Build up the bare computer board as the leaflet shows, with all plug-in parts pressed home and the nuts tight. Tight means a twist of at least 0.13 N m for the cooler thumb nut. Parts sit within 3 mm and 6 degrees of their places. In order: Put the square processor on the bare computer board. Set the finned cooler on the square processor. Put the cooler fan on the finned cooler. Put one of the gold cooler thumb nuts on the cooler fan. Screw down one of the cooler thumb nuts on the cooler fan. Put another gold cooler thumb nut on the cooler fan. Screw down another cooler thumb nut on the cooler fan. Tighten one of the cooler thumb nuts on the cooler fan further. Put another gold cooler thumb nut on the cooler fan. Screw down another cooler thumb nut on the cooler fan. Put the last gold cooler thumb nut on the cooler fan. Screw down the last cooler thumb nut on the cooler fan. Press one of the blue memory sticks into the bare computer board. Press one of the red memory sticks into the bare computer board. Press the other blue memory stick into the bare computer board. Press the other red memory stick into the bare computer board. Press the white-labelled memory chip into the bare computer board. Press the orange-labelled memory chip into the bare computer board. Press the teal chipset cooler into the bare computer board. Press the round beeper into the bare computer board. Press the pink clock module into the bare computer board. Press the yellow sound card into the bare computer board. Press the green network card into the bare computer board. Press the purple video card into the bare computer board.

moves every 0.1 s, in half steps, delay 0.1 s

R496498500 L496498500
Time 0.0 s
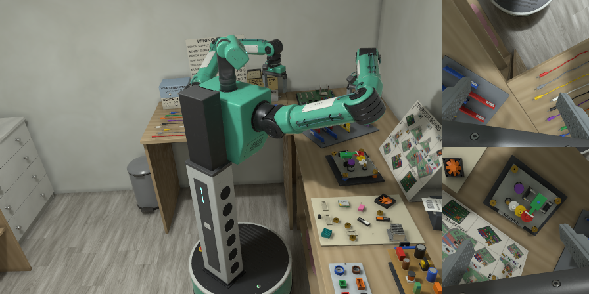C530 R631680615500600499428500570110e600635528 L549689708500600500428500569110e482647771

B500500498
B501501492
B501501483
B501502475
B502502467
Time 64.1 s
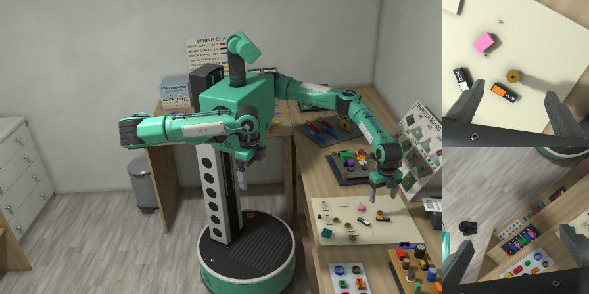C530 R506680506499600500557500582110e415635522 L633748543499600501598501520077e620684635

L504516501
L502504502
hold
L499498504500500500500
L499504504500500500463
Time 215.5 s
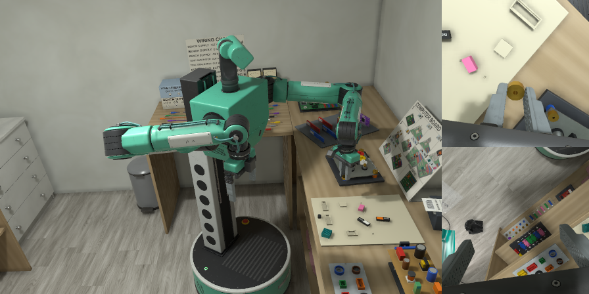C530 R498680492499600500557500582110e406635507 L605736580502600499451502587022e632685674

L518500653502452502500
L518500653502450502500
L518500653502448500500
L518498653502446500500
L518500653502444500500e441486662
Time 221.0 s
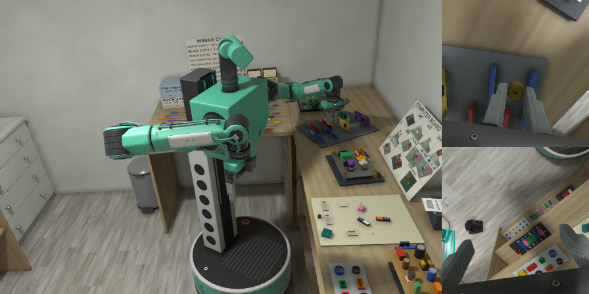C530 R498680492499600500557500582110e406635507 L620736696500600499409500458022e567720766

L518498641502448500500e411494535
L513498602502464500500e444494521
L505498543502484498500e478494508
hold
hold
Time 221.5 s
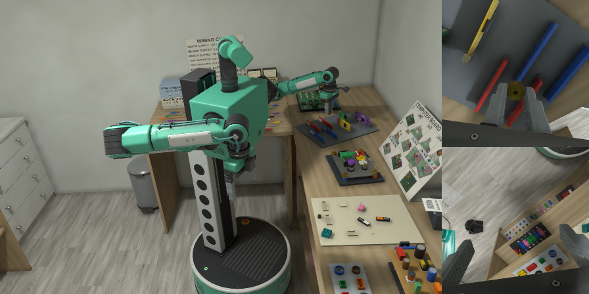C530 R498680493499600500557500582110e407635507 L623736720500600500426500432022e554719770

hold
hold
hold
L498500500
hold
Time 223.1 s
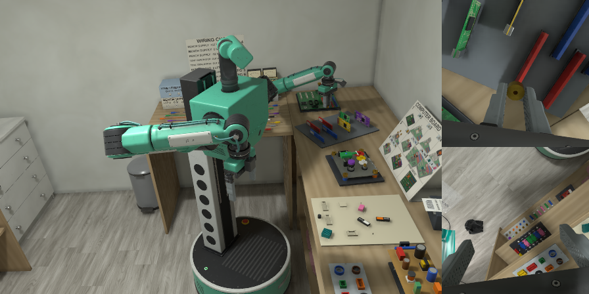C530 R498680492499600500557500582110e407635507 L626737749500600499422499437022e544717773

L514502628502462500500e489494504
L514500628502456500500
L516500629504452499500
L516500627504452499500
L516500627502454500500e521478506
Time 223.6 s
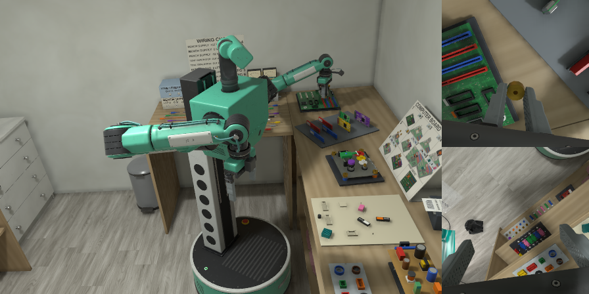C530 R498680492499600500557500582110e407635507 L631738783500600499453499412022e544716774

L514500628502456500500e529470507
L516498629504456499500e542478501
L514498626504456499500e551478499
L515500620502460498500e555462501
L514498606502466500500
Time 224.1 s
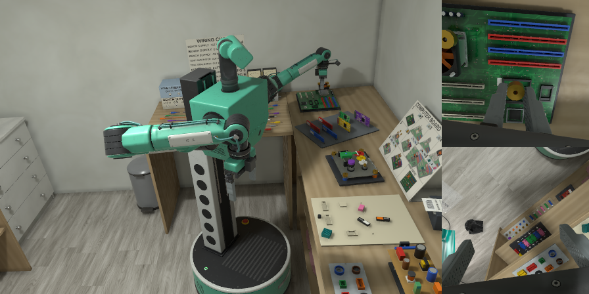C530 R498680493499600500557500582110e407635507 L635739817500600498490498400022e556708775

L511496589504470501500
L507496566504478499500
L504496545504486499500
L502496523
L501496506
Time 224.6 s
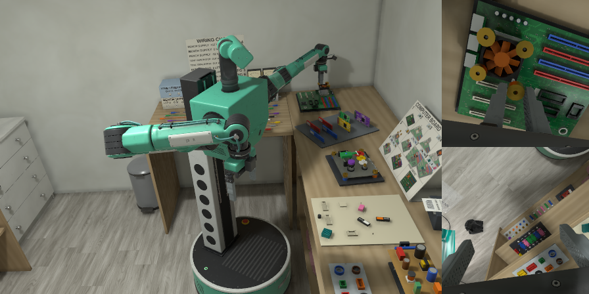C530 R498680493499600500557500582110e407635507 L637739832500600499508499400022e566700774

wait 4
L498496500
hold
hold
hold
L496506499498500500500
L494514499
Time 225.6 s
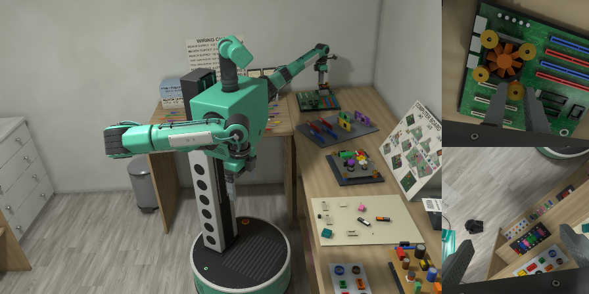C530 R498680493499600500557500582110e407635507 L637739833500600500508500400022e567699774

L496514499
L498510500
L498510500
L496514497
hold
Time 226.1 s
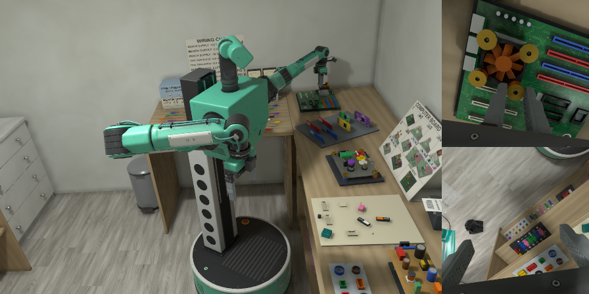C530 R498680492499600500557500582110e407635507 L637744833500600499508499400022e567701773

L498500500498500498500
hold
hold
L498498500500546500500
L498498500500594500500e495486505
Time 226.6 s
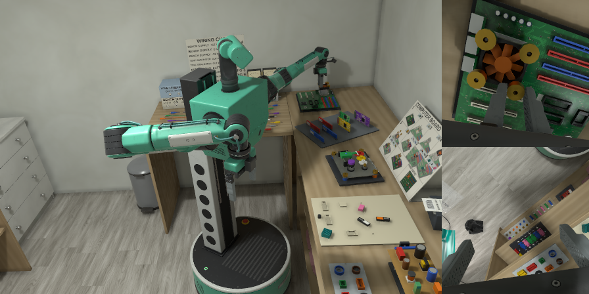C530 R498680493499600500557500582110e407635507 L637744833500600499504499400021e566701773

L498498500500614500500
L498498502500614500500
L500498500500614500500
L500498500500616500500
L500498500498616500500
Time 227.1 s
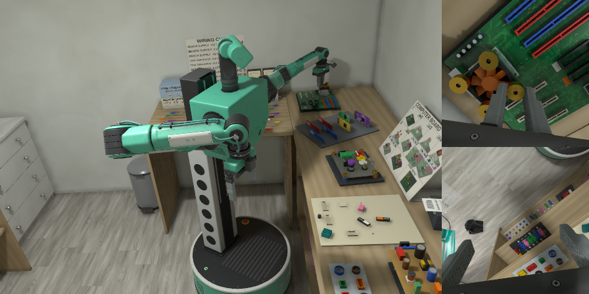C530 R498680493499600500557500582110e407635507 L637744833500600499410500457021e565698774

L500498500500614500500e506504499
L500498500500614500500
L500498500500614500500
L500498500500616500500
L500498500500616500500e505506497
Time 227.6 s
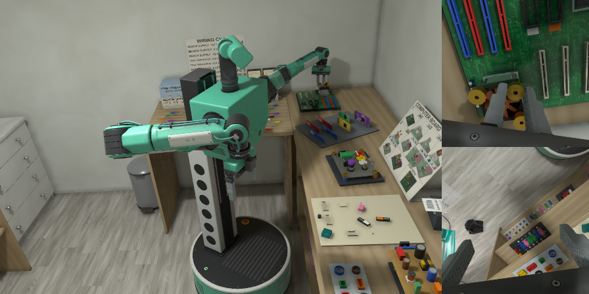C530 R498680492499600500557500582110e407635507 L637744833500600499419500559021e566698774

L500498498500614500500
L500498498500614500500
L500498498500616498500
L498498498500616498500e496508499
L498498498500614500500
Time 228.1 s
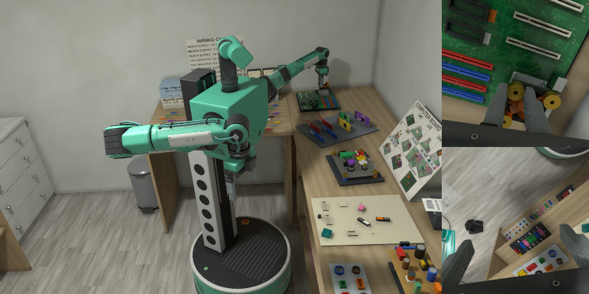C530 R498680493499600500557500582110e407635507 L637744833500600500513500599021e566699774

L498498498500614500500
L498498498500616500500e498502500
L498498498500616500500
L498498498498614500500
L498498498498614500500e502502498
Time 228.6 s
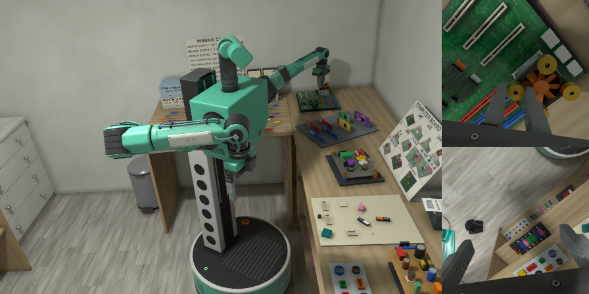C530 R498680493499600500557500582110e407635507 L637744832500600500589500546021e565699774

L498498500500614500500
L498498500500616498500
L498498500500616498500
L498498500500606500500
L498498500500566500500
